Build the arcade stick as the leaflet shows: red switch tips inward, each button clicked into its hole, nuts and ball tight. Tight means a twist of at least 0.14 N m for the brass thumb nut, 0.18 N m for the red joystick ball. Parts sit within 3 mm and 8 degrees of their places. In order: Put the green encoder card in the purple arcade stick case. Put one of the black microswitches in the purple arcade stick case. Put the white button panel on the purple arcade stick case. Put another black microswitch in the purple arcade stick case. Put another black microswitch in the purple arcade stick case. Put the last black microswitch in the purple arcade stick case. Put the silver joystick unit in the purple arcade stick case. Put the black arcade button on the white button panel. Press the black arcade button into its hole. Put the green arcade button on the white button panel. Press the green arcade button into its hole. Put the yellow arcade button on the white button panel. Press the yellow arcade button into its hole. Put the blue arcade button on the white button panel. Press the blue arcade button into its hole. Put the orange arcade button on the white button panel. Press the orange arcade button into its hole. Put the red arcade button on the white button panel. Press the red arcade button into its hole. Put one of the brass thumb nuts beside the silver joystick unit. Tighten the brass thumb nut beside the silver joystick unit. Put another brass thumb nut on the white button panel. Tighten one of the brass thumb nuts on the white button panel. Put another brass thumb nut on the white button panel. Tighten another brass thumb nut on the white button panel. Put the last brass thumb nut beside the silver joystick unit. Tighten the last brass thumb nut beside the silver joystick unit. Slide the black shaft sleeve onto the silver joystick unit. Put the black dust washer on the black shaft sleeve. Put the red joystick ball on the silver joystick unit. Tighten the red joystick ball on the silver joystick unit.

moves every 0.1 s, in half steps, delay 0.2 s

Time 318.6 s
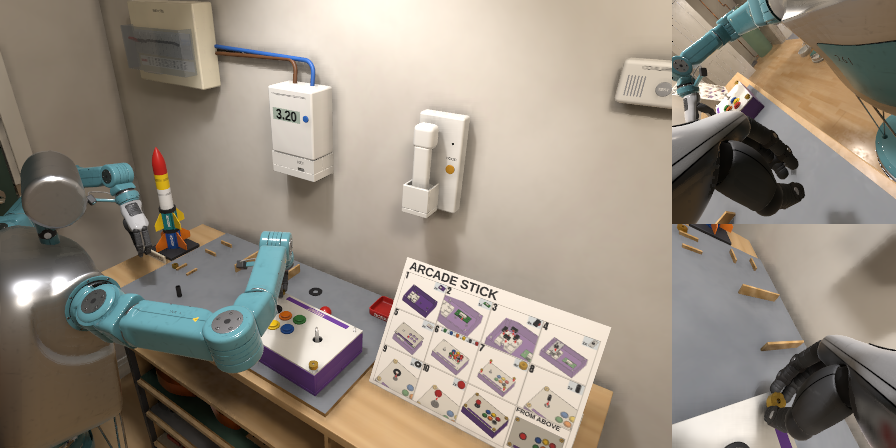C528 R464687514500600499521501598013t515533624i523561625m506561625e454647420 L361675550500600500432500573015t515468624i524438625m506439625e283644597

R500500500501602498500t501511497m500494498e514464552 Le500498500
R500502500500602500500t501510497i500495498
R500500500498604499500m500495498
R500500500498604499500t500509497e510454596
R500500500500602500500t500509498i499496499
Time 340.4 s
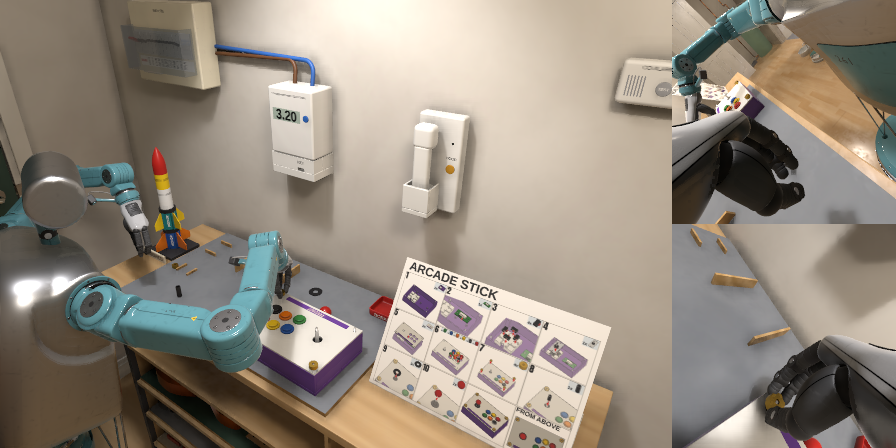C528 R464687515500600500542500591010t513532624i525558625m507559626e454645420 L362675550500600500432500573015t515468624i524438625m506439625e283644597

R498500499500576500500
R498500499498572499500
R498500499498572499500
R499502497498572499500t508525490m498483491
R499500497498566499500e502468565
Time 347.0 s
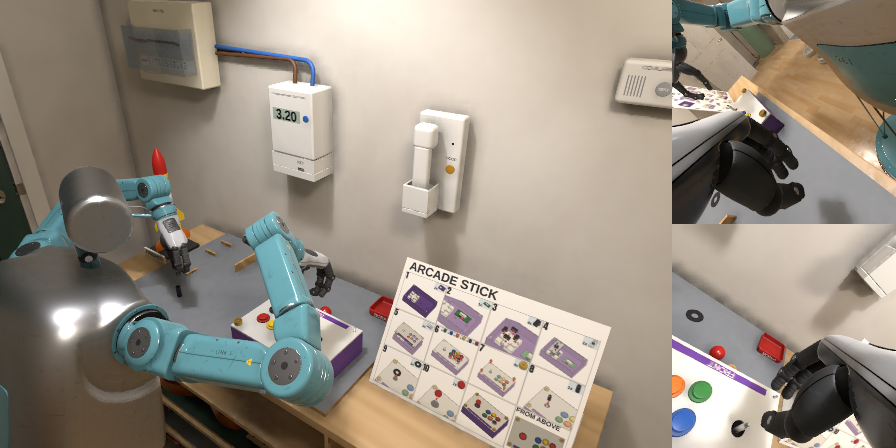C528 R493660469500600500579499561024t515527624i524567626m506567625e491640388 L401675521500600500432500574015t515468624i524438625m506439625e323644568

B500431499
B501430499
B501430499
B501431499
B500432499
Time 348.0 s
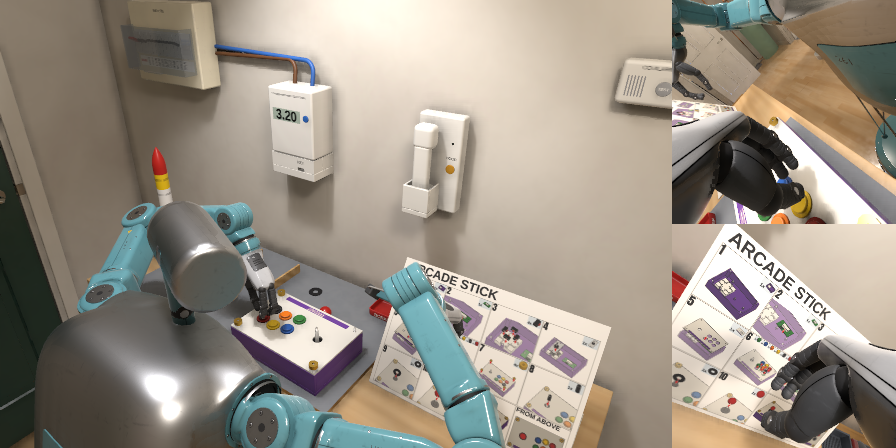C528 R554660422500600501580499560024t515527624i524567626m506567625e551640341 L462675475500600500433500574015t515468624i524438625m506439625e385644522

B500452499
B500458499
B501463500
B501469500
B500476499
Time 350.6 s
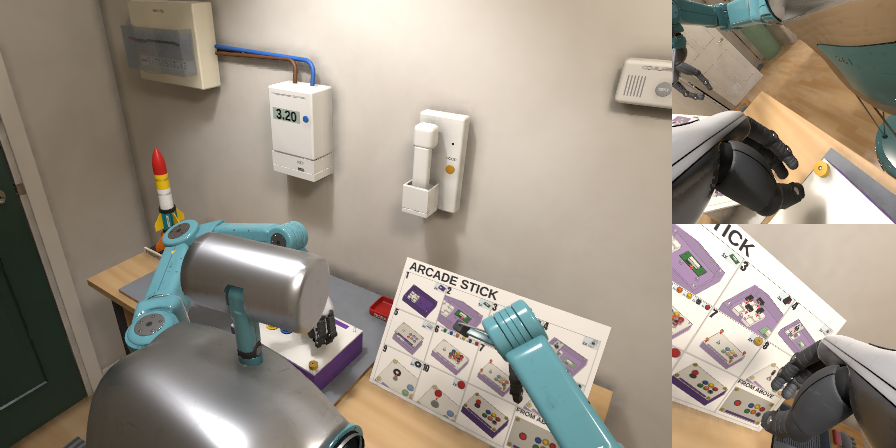C528 R581660400500600501580499560024t515527624i524567626m506567625e578640319 L490675454500600500433500575015t515468624i524438625m506439625e413644502

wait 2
L480494520500490500500
L460490542500478500500m500499500
L443492559500468500500
L436498566500464500500t500501501i500499500m500499500
L434502572500462500500
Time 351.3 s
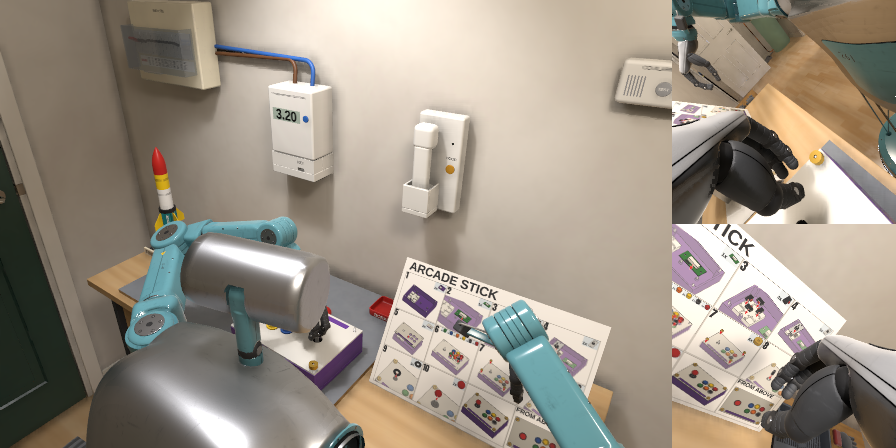C528 R581660400500600501580499560024t515527624i524567626m506567625e578640319 L482673461500600500423500564015t515468624i524438625m506438625e400645500

L432504572501462502500t500501500m500499500
L432504572501462502500
L432504572500462500500t500501500i500499500m500499500
L432506572500462500500
L432508572501462502500m500499500
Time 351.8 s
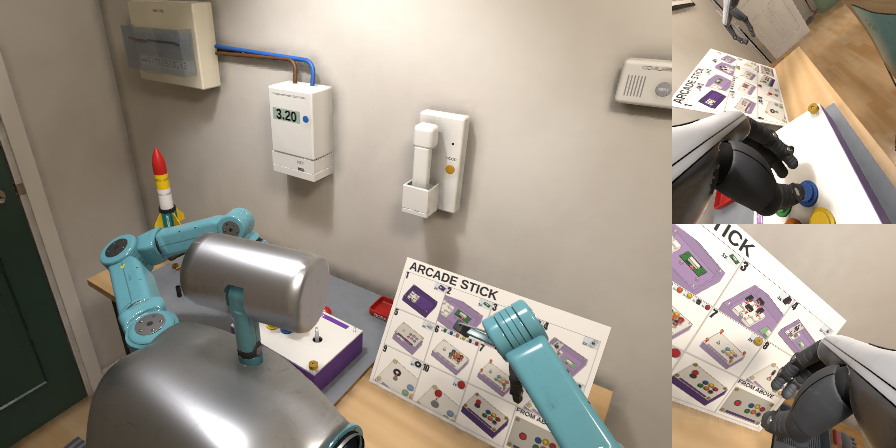C528 R581660400500600501580499560024t515527624i524567626m506567625e578640319 L462674483501600500405501530018t515470624i524437625m507437625e374649490

L432508572501462502500
L432510572501462502500t500501500i500499500
L432510572501462502500
L432512572500462500500m500499500
L432512572500462500500e468508462
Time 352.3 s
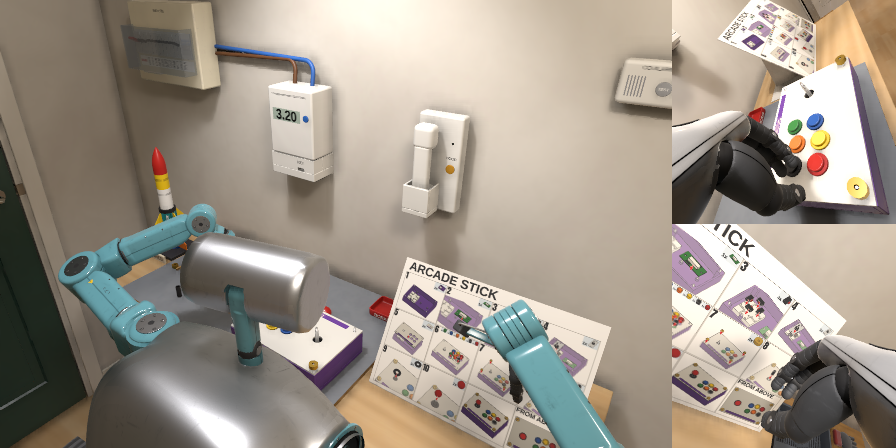C528 R581660400500600501580499560024t515527624i524567626m506567625e578640319 L445677500500600500400500498020t515471625i524436625m507436625e359652476

L432512572501462502500t500501500i500499500m500499500e476508471
L432512572501462502500e482506475
L431512571503462501500m500499500e483506477
L431514571503462501500
L432512572502462499500t501501500i500499500
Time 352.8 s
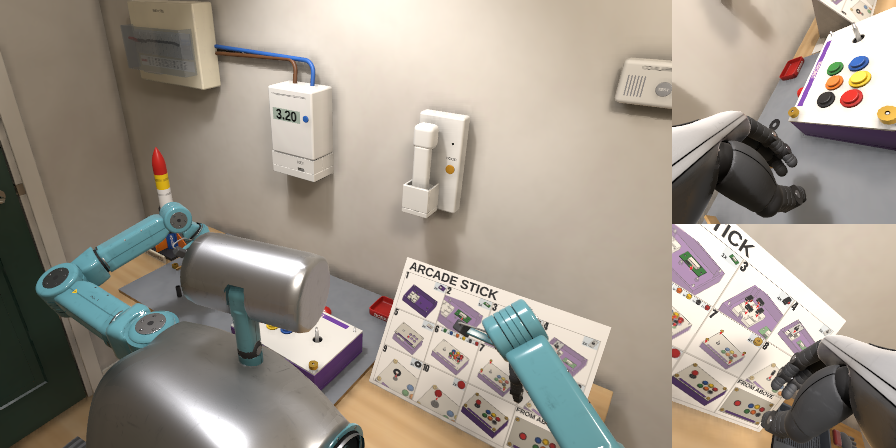C528 R581660400500600501580499560024t515527624i524567626m506567625e578640319 L426680519500600499407500464022t515472625i524435625m507435625e353653468

L432514572500462500500
L432514572501462502500i500499500m500499500
L434516572501462502500
L434516572501462502500t500501500i500499500
L432518572501462502500
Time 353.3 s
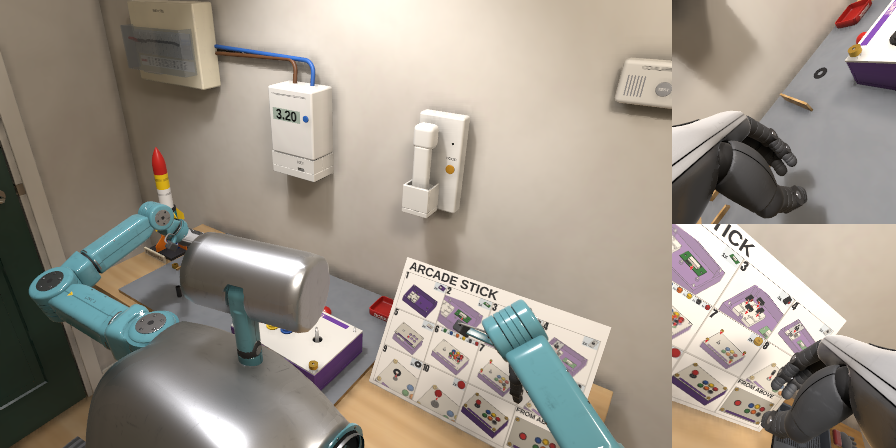C528 R581660400500600501580499560024t515527624i524567626m506567625e578640319 L406684541500600499428500431024t515473625i524434625m507434625e352653466

L433518574503462501500i500499500m500499500
L434520573503462501500
L434520572503460501500t500501500i500499500
L434520572501460502500
L434520573500462500500t500501500m500499500
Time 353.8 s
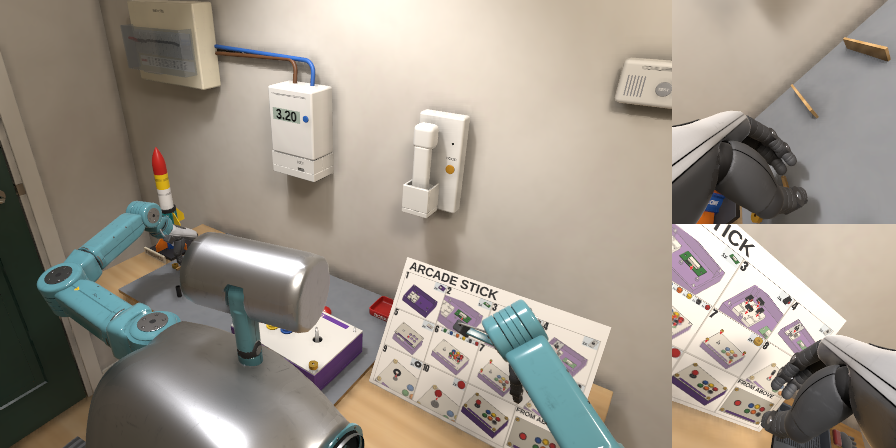C528 R581660400500600501580499560024t515527624i524567626m506567625e578640319 L389689558500600500454500411026t515473625i524433625m507433625e355653471

L437522570503464501500
L445526562503468501500
L461530544503478501500
L479532527501488502500
L492520512501494502500
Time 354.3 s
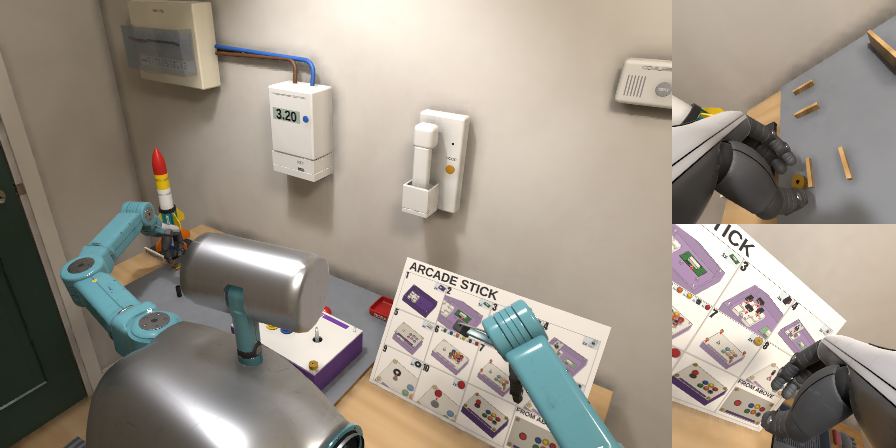C528 R581660400500600501580499560024t515527624i524567626m506567625e578640319 L373697575500600500483500401027t515474625i524432625m507432625e362653480

hold
hold
L500500500
L501502502
L505512502
L510522502
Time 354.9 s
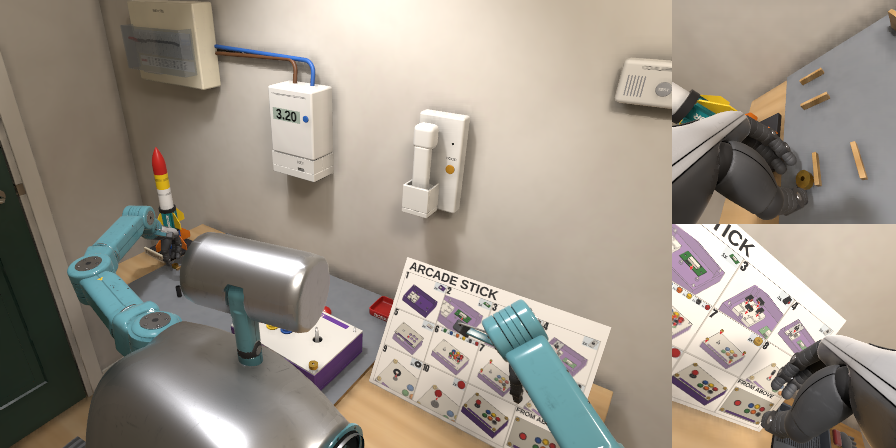C528 R581660400500600501580499560024t515527624i524567626m506567625e578640319 L372699576500600500485500401027t515474625i524432625m507432625e363654481

L508526503
L501522502
L498512501
hold
hold
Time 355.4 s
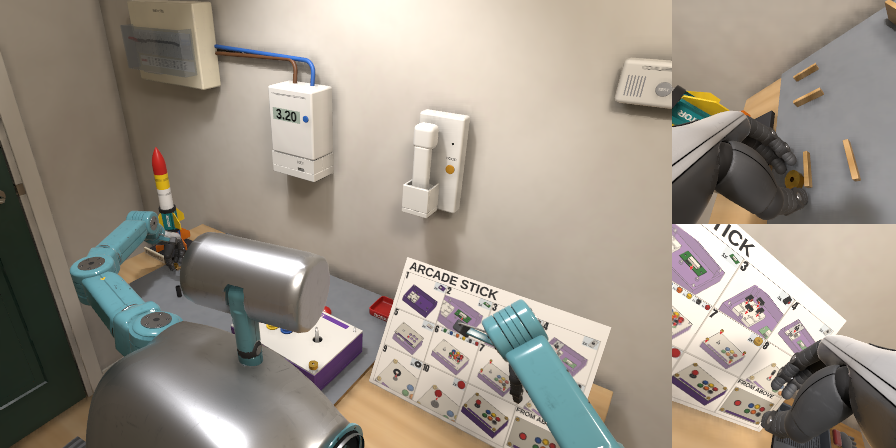C528 R581660400500600501580499560024t515527624i524567626m506567625e578640319 L373704576500600500484500401027t515474625i524432625m507432625e364655481

Lt500496500i500503500m500503500
Lt500494500i500505500m500505500
Li500505500m500505500
Lt500495500i500506500m500505500
Lt500495500i500506500m500505500
Lt500500499i500501500m500506500
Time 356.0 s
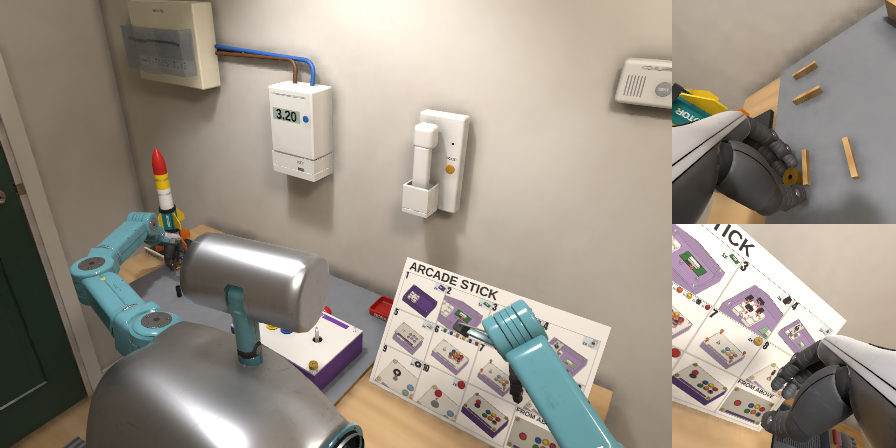C528 R581660400500600501580499560024t515527624i524567626m506567625e578640319 L373704576500600500484500401017t515469625i524437626m507437625e364655481

Lt500496499i499503499m500502499
Lt501489497i499505498m499503498
Lt501486496i499506498m499503497
Lm500504498
Li499506498m500505498
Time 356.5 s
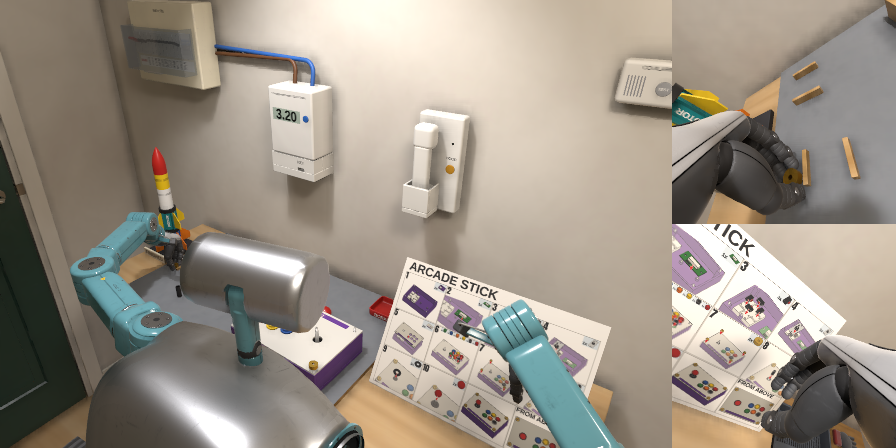C528 R581660400500600501580499560024t515527624i524567626m506567625e578640319 L373704576500600500484500401014t515468625i524439626m506439625e364655481

Li499507498m500506498
hold
Lt502488497
hold
L502496499i498507498
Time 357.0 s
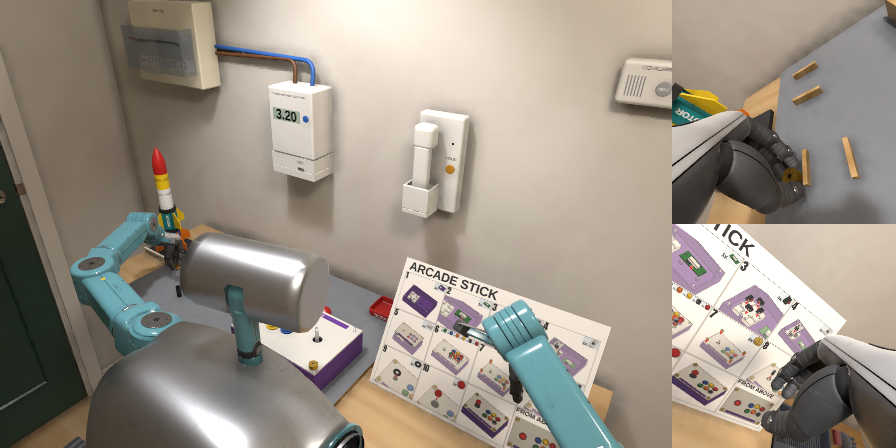C528 R581660400500600501580499560024t515527624i524567626m506567625e578640319 L373704576500600500484500401013t515467624i525439626m506439625e364655481

L505474496
L513452490502498499500
L540448471502496499500
L568458452500492500500
L582468439498490501500t501486495i499508497
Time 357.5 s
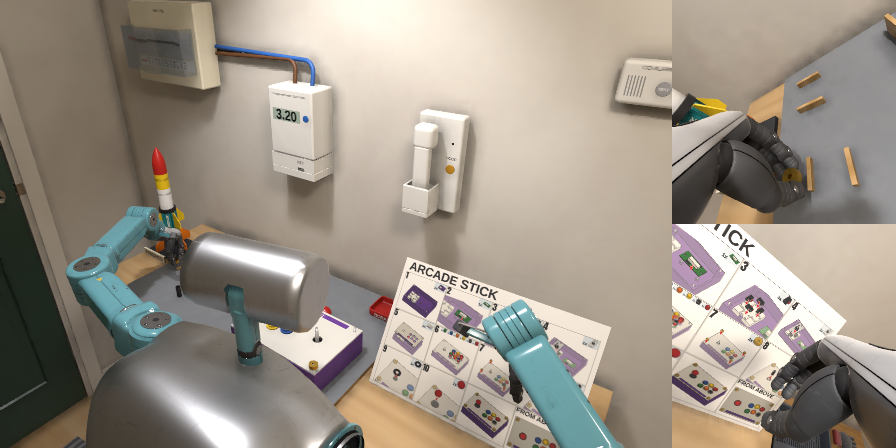C528 R581660400500600500580499560024t515527624i524567626m506567625e578640319 L378696573500600501486501401013t515467625i524439626m506439625e361653479

L587474435499490498500t501485495i499509497m500507497
L589478434499490498500t502484495i498509497e488502488
L589480436497490499500e497504499
L592480437498492501500e504502509
L591480435500492500500e513498514
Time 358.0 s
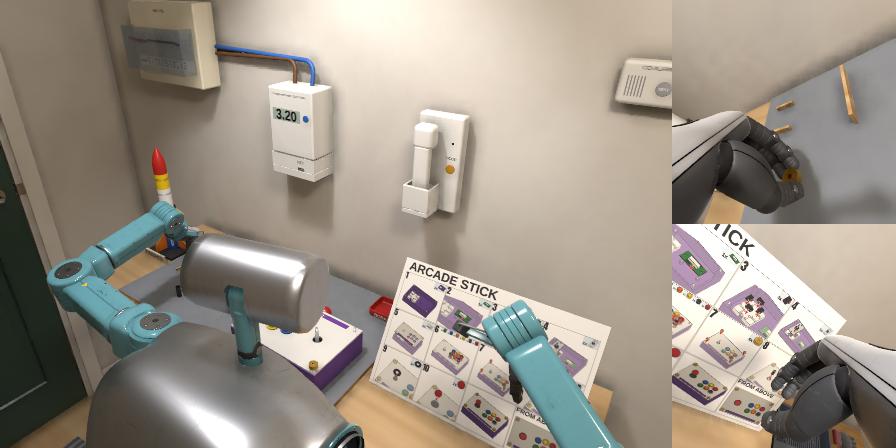C528 R581660400500600500580499560024t515527624i524567626m506567625e578641320 L401689557500600501495501400012t515467624i524440626m507439625e357653474

L590484433499490498500
L591486435497490499500
L591486435497490499500
L590486433498490501500
L589488434498490501500e555492550
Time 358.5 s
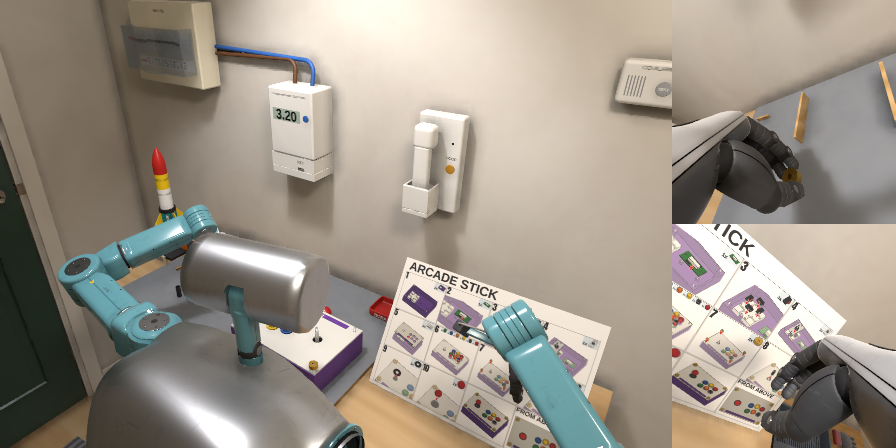C528 R581660400500600500580499560024t515527624i524567626m506567625e578640320 L425684539500600501504501400013t515467624i524439626m507439625e363653480

L591488435499490498500e564484550
L591486435499490498500
L591488435498490501500
L591488435498492501500e596480547
L590488433498492501500e598462537
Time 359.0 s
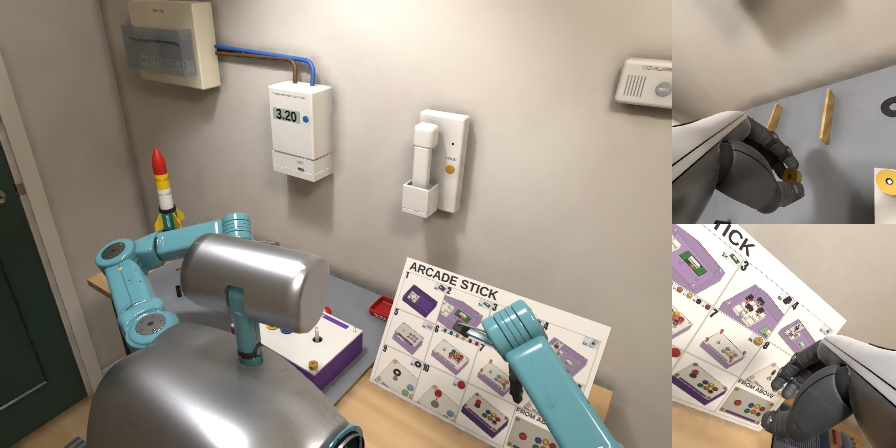C528 R581660400501600500580499560024t515527624i524567626m506567625e578640320 L449681521500600501514501401013t515467624i524439626m507439625e382650494

L590488433500490500500e604442526
L590492433500490500500e609430512
L591494435499490498500e612430500
Re499500498 L589494434497490499500e611426487
L589494434497490499500e610426472
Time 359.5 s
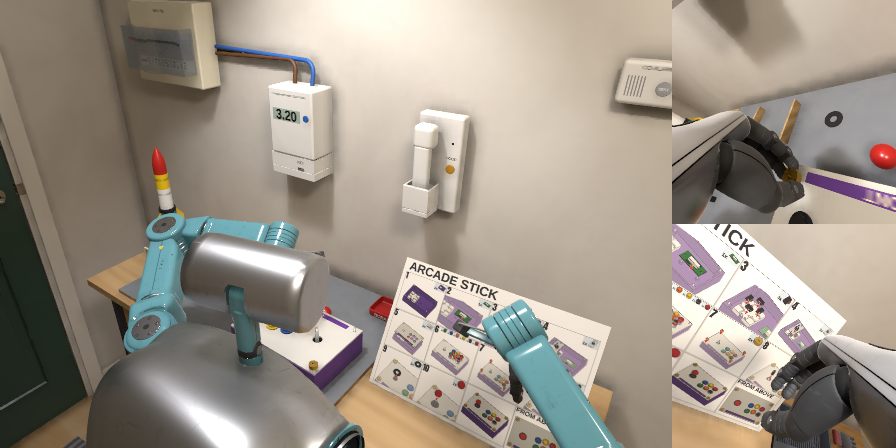C528 R581660400501600500580499560024t515527624i524567626m506567625e578640319 L474678504500600501522501403013t515467624i524439626m507439625e410635500

L591494435500490500500e611426459
L590494433500490500500e611432445
L589494434500490500500e605434431
L584502438499492498500e595456433
L575508447499492498500e582486448
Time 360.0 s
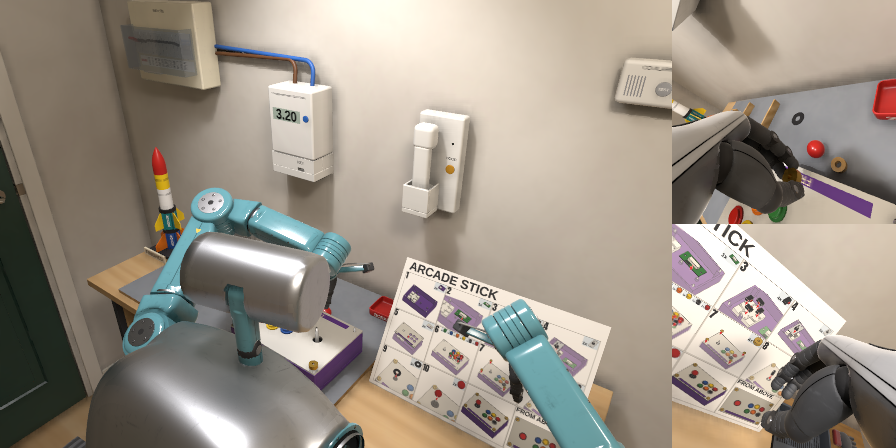C528 R581660400501600500580499560024t515527624i524567626m506567625e578640319 L498677486499600500532500405013t515467624i524439626m507439625e440616487

L551516462e560506468
L530524478499498498500
L514518492
hold
hold
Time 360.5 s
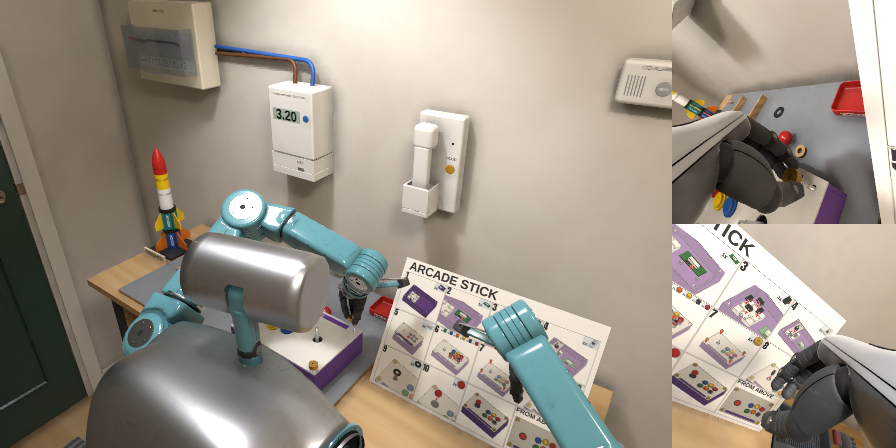C528 R581660400501600500580499560024t515527624i524567626m506567625e578640319 L511681477500600500536500407013t515467624i524439626m507439625e455616479

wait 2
L503502497
L506504495
L506502495
hold
L500500500
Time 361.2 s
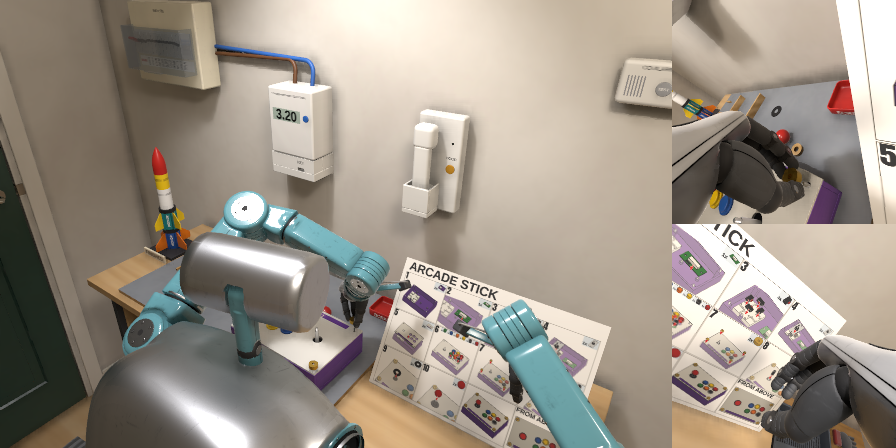C528 R581660400500600501580499560024t515527624i524567626m506567625e578640319 L512682476500600500536500407013t515467624i524439626m507439625e456616479

hold
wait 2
L500506500
L501514502
L501518502
L500518500
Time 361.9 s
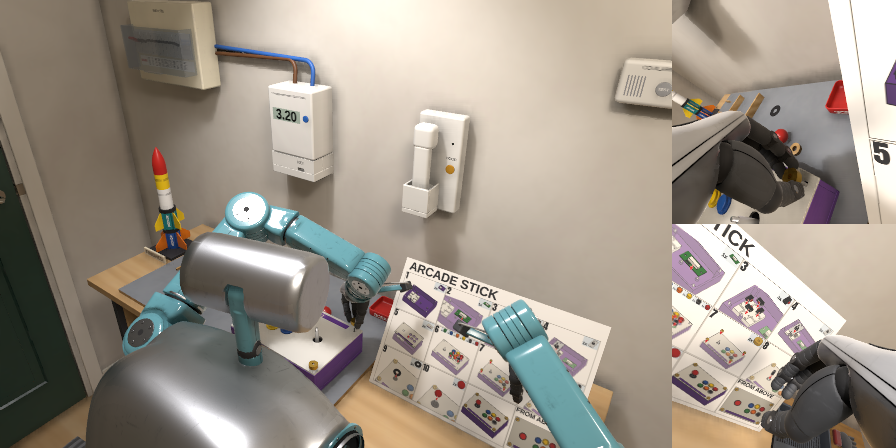C528 R581660400500600501580499560024t515527624i524567626m506567625e578640319 L512683477501600500536500407013t515467624i524439626m507439625e456617479

L500518500
L500516500
hold
hold
L501502502
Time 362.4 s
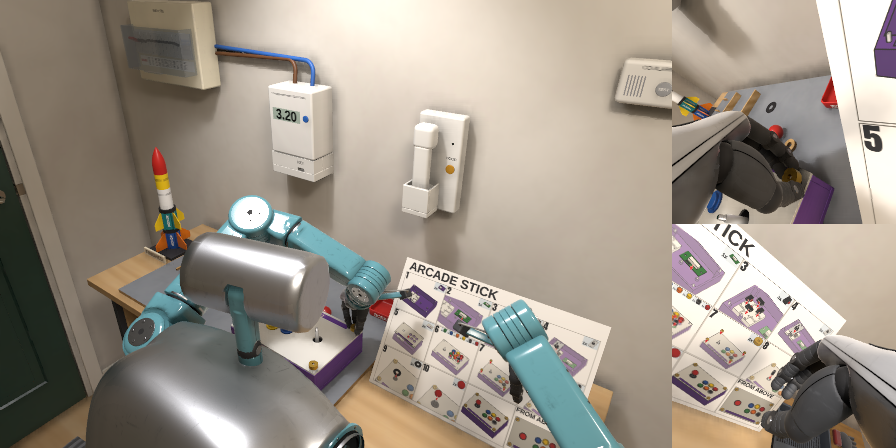C528 R581660400500600501580499560024t515527624i524567626m506567625e578640319 L512687476500600500536500407013t515467624i524440625m507439625e457619480

hold
L501502502500506500500
L501502502500542500500
L501502502500582500500e445488529
L501502502500602500500
L501502502500606500500
L500502500500606500500e410512545
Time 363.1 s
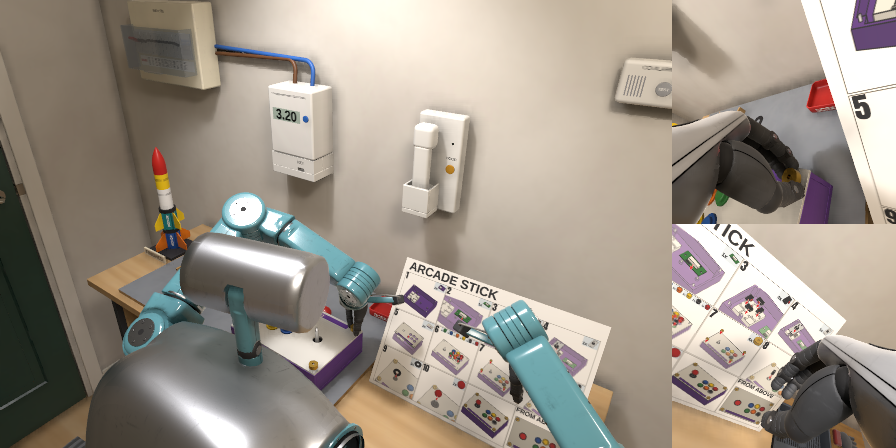C528 R581660400500600501580499560024t515527624i524567626m506567625e578640319 L512687477500600500497500400013t515467625i523440625m507440625e447617485

L500502500500606500500
L500502500500606500500
L500502500500604500500e420536532
L500502500500598500500
L500502500500590500500
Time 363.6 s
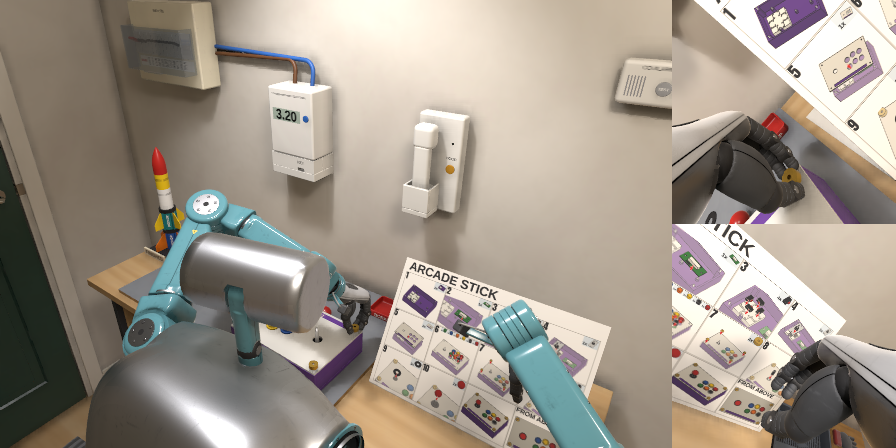C528 R581660400500600501580499560024t515527624i524567626m506567625e578640319 L511687477500600500411500454012t515468625i523440625m507440625e424624496

L500502500500584500500
L502502499499584498500e496564520
L502502499498586501500e511592524
L502502499498592501500e534596517
L502504499498600501500
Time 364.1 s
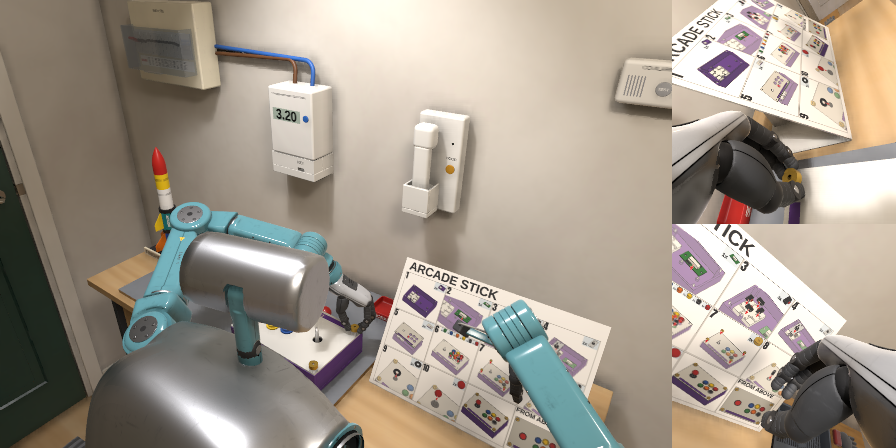C528 R581660400500600501580499560024t515527624i524567626m506567625e578640319 L512687477500600501403500524013t515468625i523440625m507440625e419639501

L500502500498606501500
L500502500501606502500
L501504497501606502500t500483494m499505498e594512475
L501502497499600503500t500487496i499506498m499504499e591494468
L501502497499564503500t500496499i500502500m500501500
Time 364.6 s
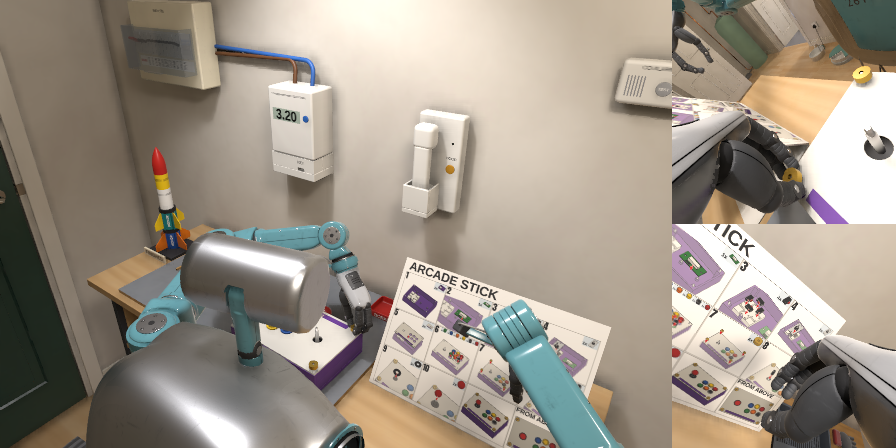C528 R581660400501600501580499560024t515527624i524567626m506567625e578640319 L512687477501600501461500592012t516467625i524440625m507440625e438650499

Lt500501500i500499500m501500500
Lt500501500i500499500m501498500
Lt500501500i500498500m500498500
Lt500502500i500497500m500497500
L500500500500500500500t500505500i500495500m500495500
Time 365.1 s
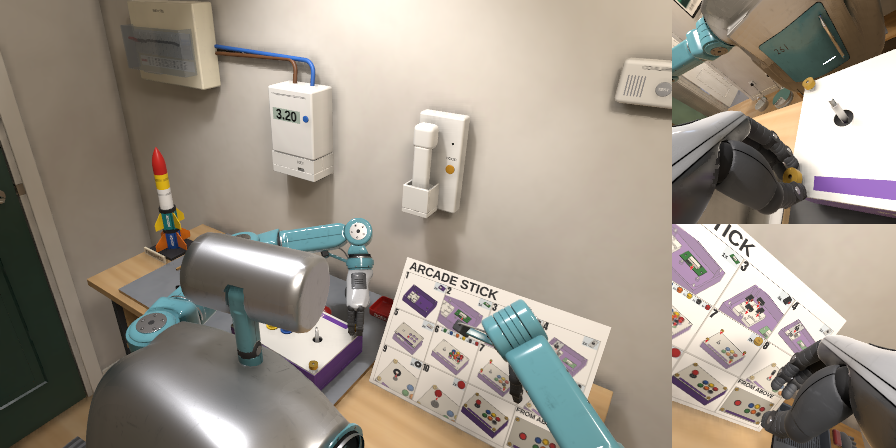C528 R581660400501600500580499560024t515527624i524567626m506567625e578640319 L512687477500600500498500600016t516470625i524438626m507439625e446649496

Lt499504499
Lt499502499
hold
hold
Lt500499500m500499500
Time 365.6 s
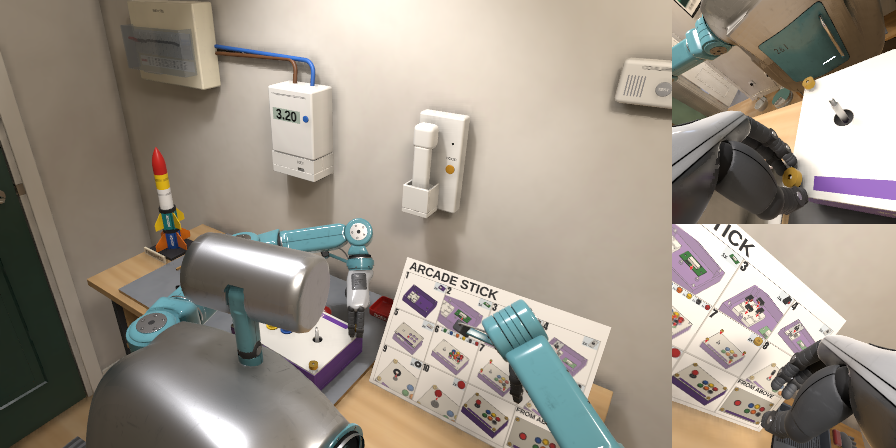C528 R581660400500600501580499560024t515527624i524567626m506567625e578640319 L512687477500600500498500600025t516473624i524433626m507433625e446649496

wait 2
L497498499
L496496500
hold
L500500500500492500500
L500502500500458500500
L501500502500420500500e424494526
L499500503500400500500
